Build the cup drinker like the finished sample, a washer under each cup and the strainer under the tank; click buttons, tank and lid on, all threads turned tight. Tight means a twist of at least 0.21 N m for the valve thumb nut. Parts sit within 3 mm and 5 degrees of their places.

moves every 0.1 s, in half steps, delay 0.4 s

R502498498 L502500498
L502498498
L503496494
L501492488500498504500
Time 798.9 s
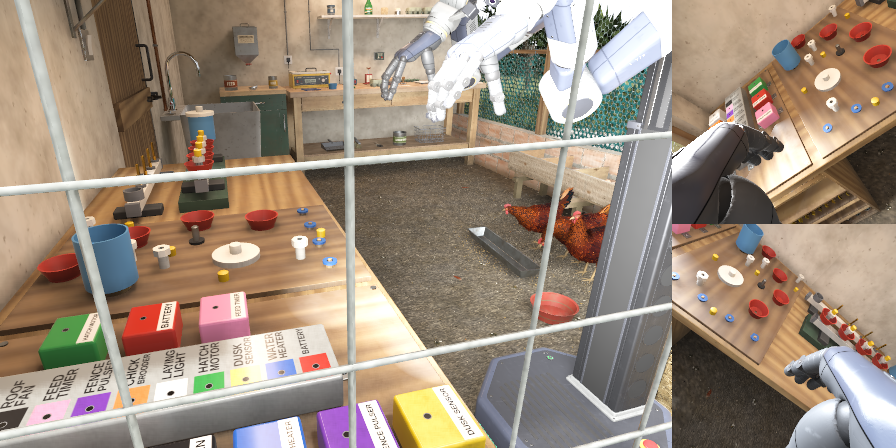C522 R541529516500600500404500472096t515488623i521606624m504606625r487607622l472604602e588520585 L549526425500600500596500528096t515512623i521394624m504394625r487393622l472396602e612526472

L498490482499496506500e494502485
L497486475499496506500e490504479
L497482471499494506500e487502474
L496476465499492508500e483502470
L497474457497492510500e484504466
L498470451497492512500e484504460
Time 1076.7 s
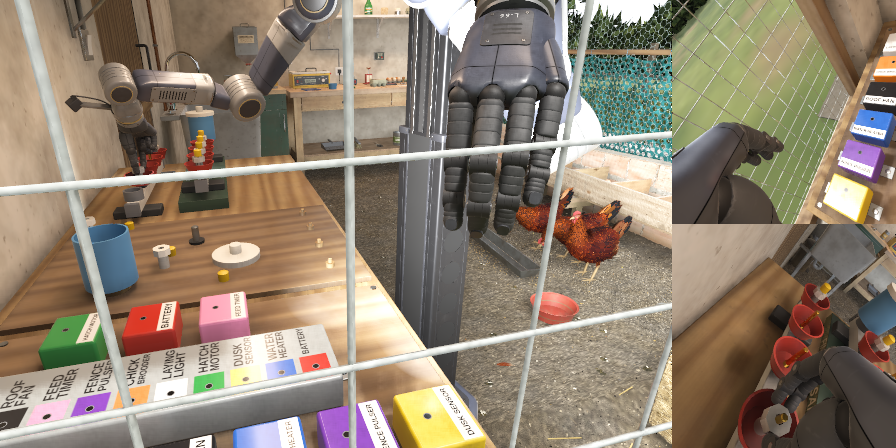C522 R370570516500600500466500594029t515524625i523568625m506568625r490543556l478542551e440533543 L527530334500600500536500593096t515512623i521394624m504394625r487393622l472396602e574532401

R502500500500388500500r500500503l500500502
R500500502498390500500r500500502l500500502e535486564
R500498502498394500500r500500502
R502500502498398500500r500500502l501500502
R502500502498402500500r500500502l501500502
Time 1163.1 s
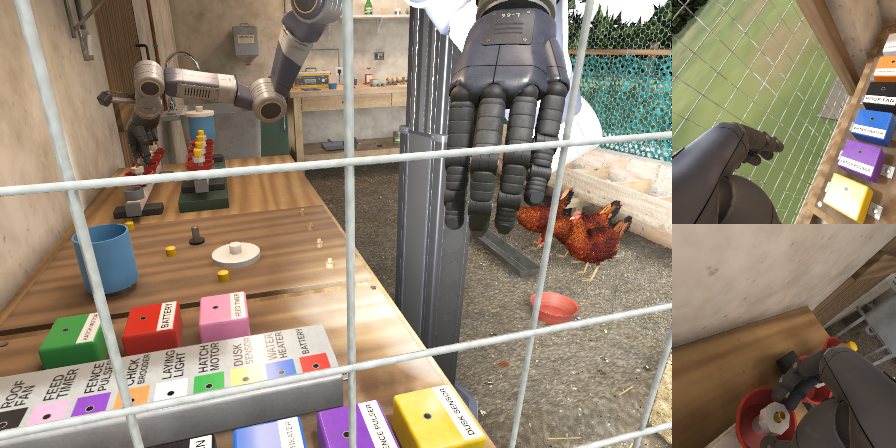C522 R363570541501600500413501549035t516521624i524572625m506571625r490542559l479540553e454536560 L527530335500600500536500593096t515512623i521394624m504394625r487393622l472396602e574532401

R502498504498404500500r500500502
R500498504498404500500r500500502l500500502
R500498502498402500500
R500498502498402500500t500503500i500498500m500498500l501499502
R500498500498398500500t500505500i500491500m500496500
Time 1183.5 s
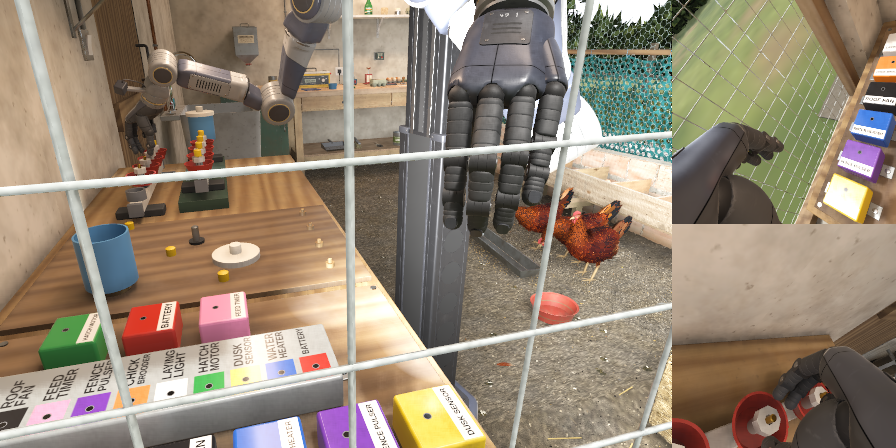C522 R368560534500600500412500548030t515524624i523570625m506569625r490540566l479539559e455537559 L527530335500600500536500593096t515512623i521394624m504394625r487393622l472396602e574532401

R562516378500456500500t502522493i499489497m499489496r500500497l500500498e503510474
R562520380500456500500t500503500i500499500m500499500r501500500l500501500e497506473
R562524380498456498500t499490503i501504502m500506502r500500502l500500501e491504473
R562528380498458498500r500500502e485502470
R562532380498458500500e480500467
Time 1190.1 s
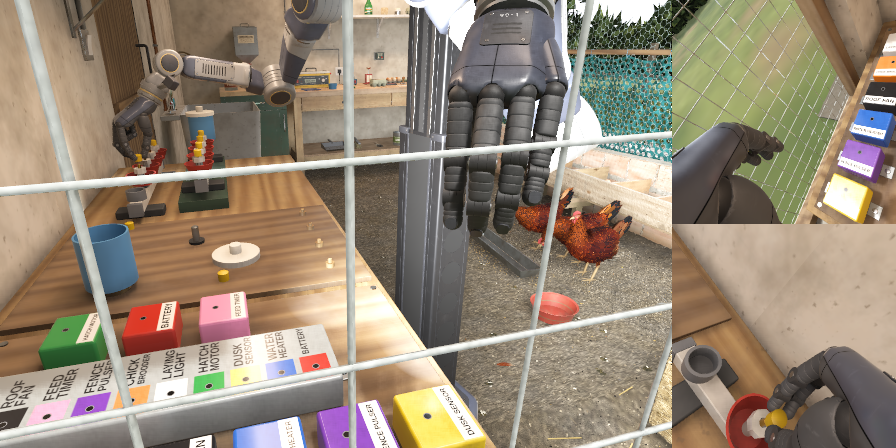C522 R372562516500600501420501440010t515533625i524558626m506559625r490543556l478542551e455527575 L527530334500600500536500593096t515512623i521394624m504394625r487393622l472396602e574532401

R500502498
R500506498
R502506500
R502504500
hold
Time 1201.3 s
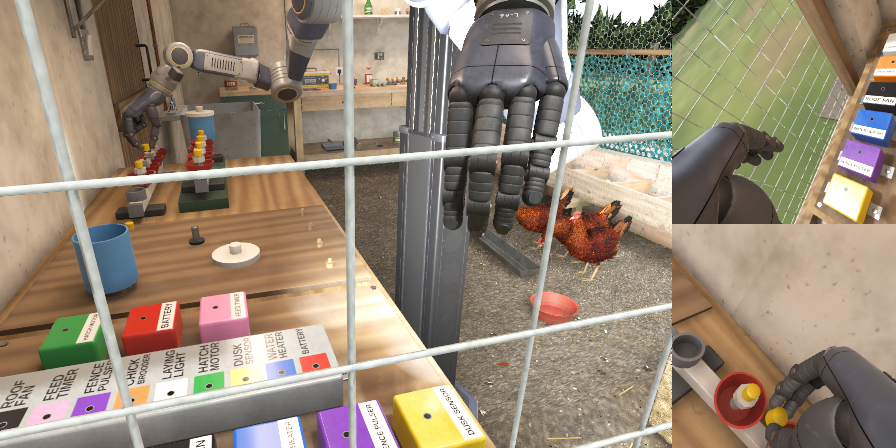C522 R371558530500600500412500452010t515535624i524561625m507560625r490543556l478542551e459524581 L527530334500600500536500593096t515512623i521394624m504394625r487393622l472396602e574532401

R500504504
hold
hold
hold
hold
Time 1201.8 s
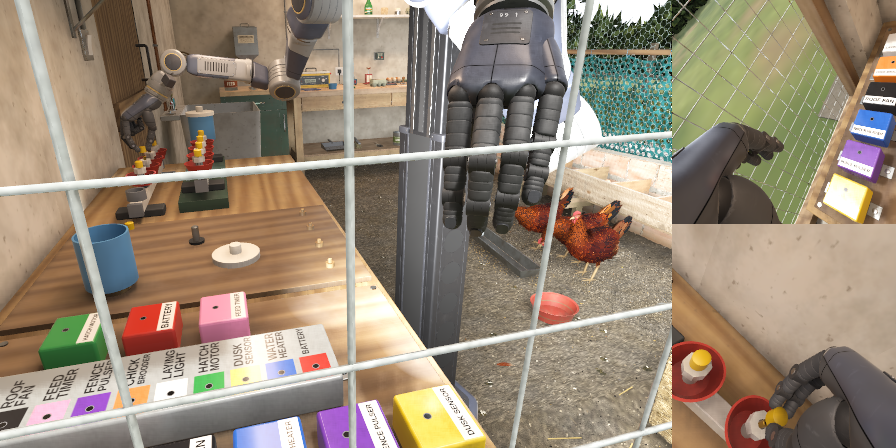C522 R365562539500600499410500456010t515535624i524561625m507560625r490543556l478542551e459524581 L527530334500600500536500593096t515512623i521394624m504394625r487393622l472396602e573532401

R502500498
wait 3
R504502502
R506504503
R504506502t501510497m499493497
R502506502
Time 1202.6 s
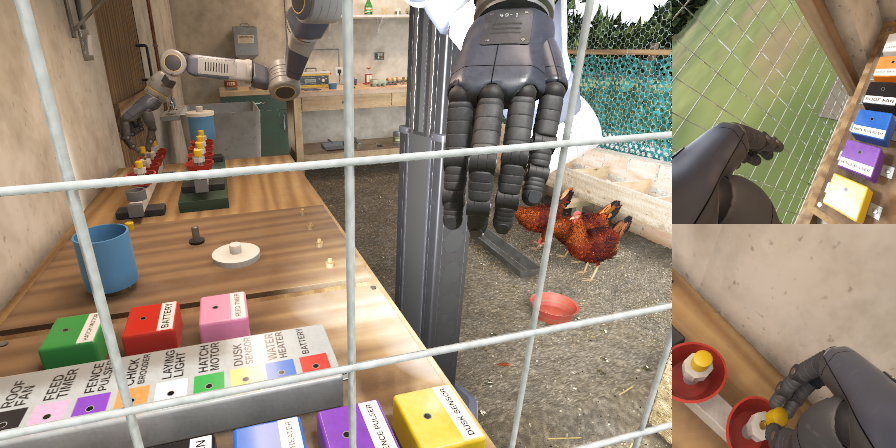C522 R365562539500600499410500456010t515535624i524561625m507560625r490543556l478542551e459524581 L527530334500600500536500593096t515512623i521394624m504394625r487393622l472396602e573532401

hold
hold
hold
R504502500
R504508500
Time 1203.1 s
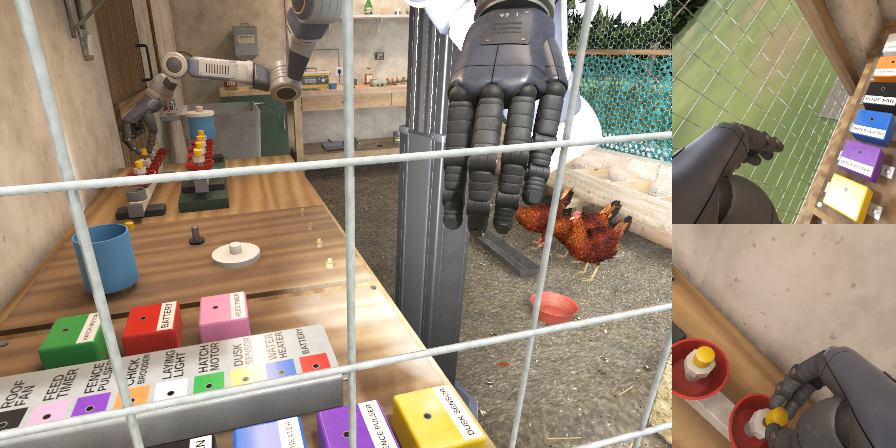C522 R365563539500600499410500456010t516535624i524560625m506559625r490543556l478542551e459524580 L527530334500600500536500593096t515512623i521394624m504394625r487393622l472396602e573532401

R502510502
R502508502
R502506500
hold
hold
hold
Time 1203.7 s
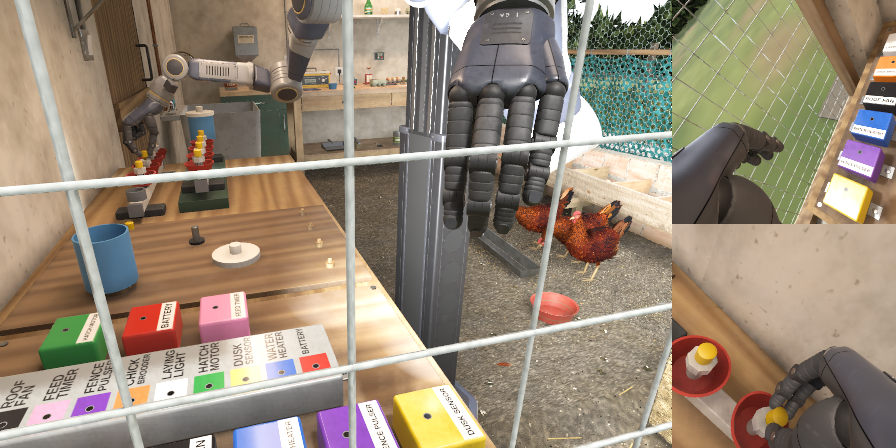C522 R366565539500600499410500456010t516535624i524560625m506559625r490543556l478542551e460525580 L527530334500600500536500593096t515512623i521394624m504394625r487393622l472396602e574532401

Rt500505499i500497500m500497499
Rt500499500i500499500m500499500
Rt500499500i500501500m500501500
Rt500498500i500503500m500503500
R504498502t500498500i500503500
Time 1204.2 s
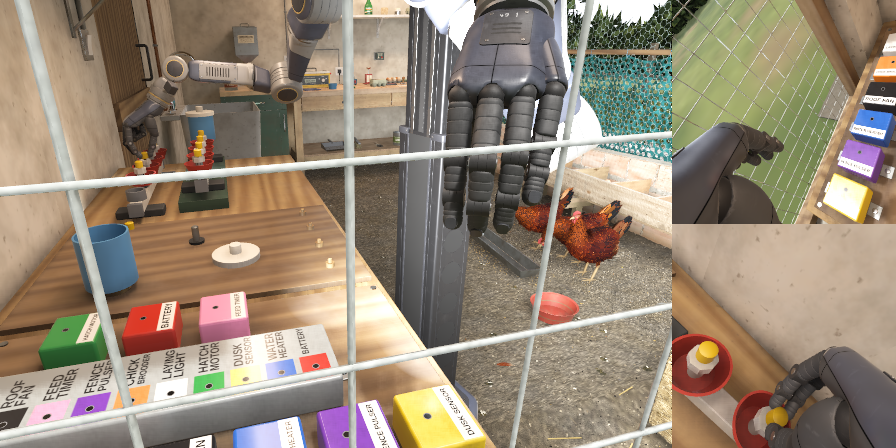C522 R366566539500600499410500456011t516534624i524561625m506559625r490543556l478542551e460525580 L527530334500600500536500593096t515512623i521394624m504394625r487393622l472396602e574532401

Rm500502500
Rt500498500i500500499m500502500r500499502l500499501
Ri500499500r500499504l501498503
Ri500500501l501498506
Ri500501501
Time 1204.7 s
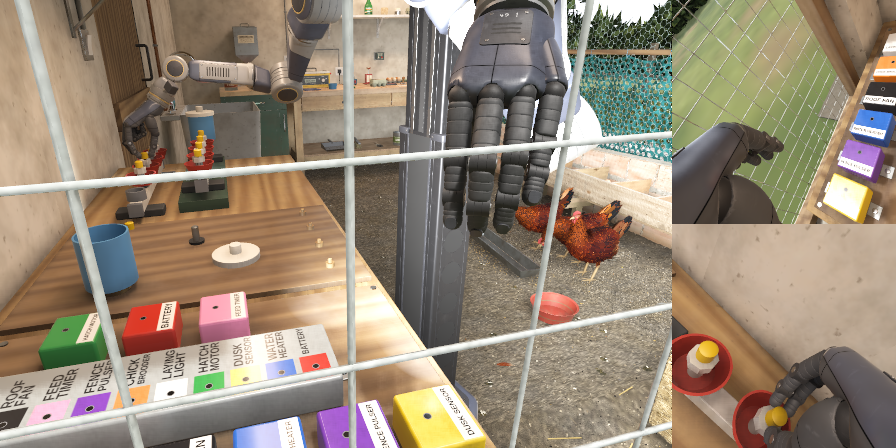C522 R366566539500600500410500456017t515531625i524564625m506563625r490542556l478542551e460525580 L527530334500600500536500593096t515512623i521394624m504394625r487393622l472396602e574532401

R502496500r500500502l500499504
R502494500r500500502l500500502
R502486500r500500502l500500502
R502470500r500500502
R490468497r500500502
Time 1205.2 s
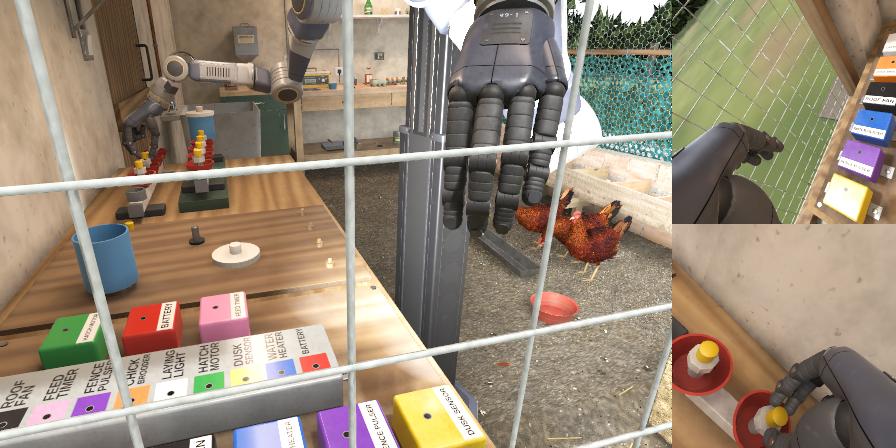C522 R366565539500600499410500456019t515530624i524564626m506564625r490541561l479539557e460525580 L527530334500600500536500593096t515512623i521394624m504394625r487393622l472396602e573532401

R469480490r500500502
R467496488r500500502l501500501e464480496
R483504494
R498508502r500499501
R504508502r500499501
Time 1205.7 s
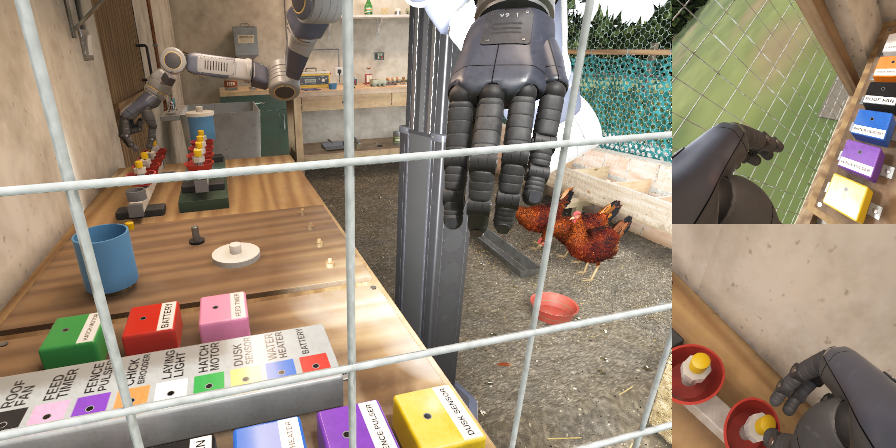C522 R363560538500600500410500456019t515530624i524564626m506564625r490541564l478539559e456523580 L527530335500600500536500593096t515512623i521394624m504394625r487393622l472396602e573532401

R504508502
R504514502
R504518504
R503526506t499499500
R501532506
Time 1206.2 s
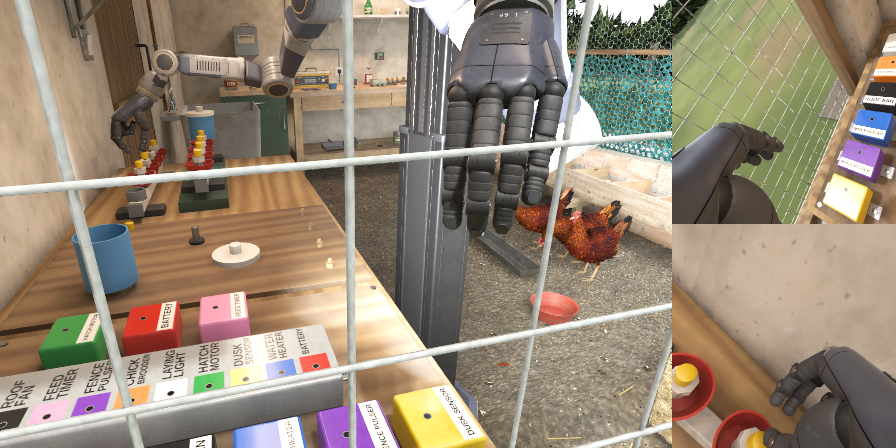C522 R360562537500600499410500456019t515530624i524564626m506564625r490540566l479539560e454522580 L527530335500600500536500593096t515512623i521394624m504394625r487393622l472396602e574532401

R501534506
R501534506t498495502
Rt498494502
R500534504
Rt497492503
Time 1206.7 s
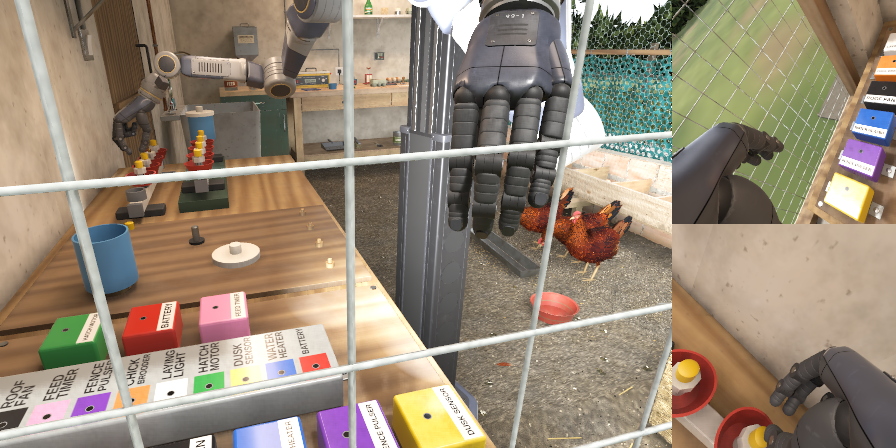C522 R361563538499600499410499456016t516533623i524564626m506564625r490540566l479539560e455522579 L528530334500600500536500593096t515512623i521394624m504394625r487393622l472396602e573532401

Rt496491503
hold
Rt496490503
Rt496490502
R502520504t496489502
R504500502
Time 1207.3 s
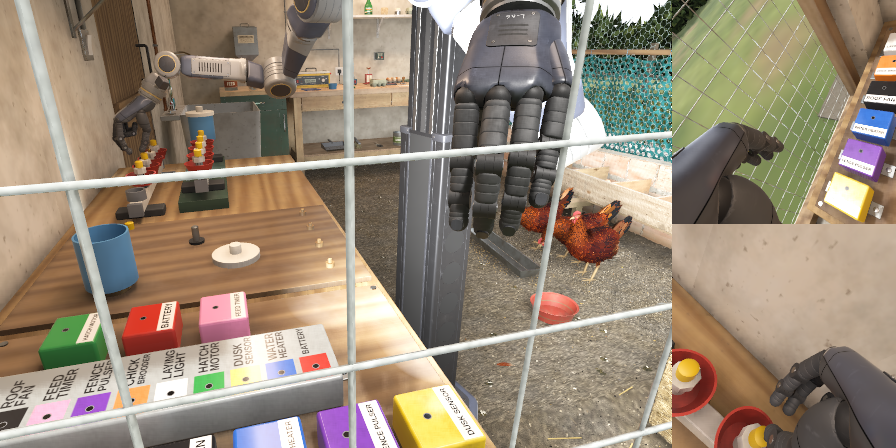C522 R361562538500600499410499456017t516532624i524564626m506564625r490540566l479539560e454522579 L528530334500600500536500593096t515512623i521394624m504394625r487393622l472396602e573532401

R504478496502502500500t496488502
R507458489500504502500t498490501i500501500m500502500
R520460452500506502500t502500499i500503500m500503500e492494499
R534480411500510502500t503504499e486504484
R540504384500512500500t502505499e482520466
